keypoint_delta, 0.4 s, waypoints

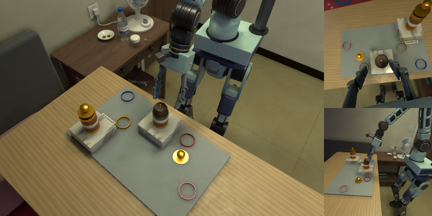R 19 642 559, -19 94 -30, -85 0 52, 76. Base. Camera 830, 0 78 63, 100 0 0

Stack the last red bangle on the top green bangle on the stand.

R527491479535501518514502467
